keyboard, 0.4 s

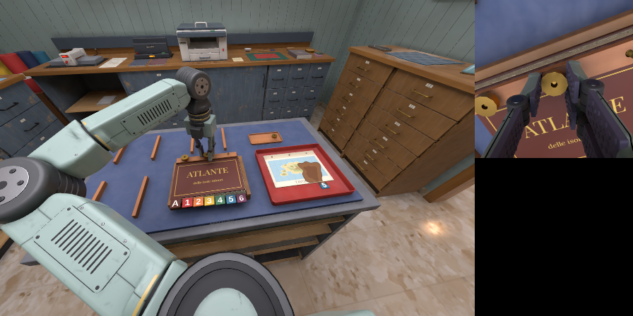R -114 397 423, 0 100 0, 98 0 -20, 24. Base. Camera 1349, 0 71 71, 100 0 0

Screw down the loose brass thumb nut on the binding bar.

> d1 e52 x9
